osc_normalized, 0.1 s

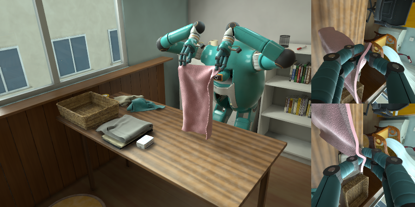R 512 -14 1192, 68 7 -73, 73 9 68, 0, tips 0 -7 146, 12 5 147, -12 5 148. L 486 186 1188, 67 7 -74, 74 9 67, 0, tips 0 9 147, 12 -6 148, -12 -4 148. Base. Camera 1570 861 1557, -63 -67 -40, -71 70 -6

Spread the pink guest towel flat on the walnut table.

[0.000, 0.000, 0.000, 0.000, 0.000, 0.000, 1.00, 0.000, 0.000, 0.000, 0.000, 0.000, 0.000, 0.000, 0.000, 0.000, 0.000, 0.000, 0.000, 0.000, 0.000, 0.000, 1.00, 0.000, 0.000, 0.000, 0.000, 0.000, 0.000, 0.000, 0.000, 0.000, 0.000, 0.102, 0.008]
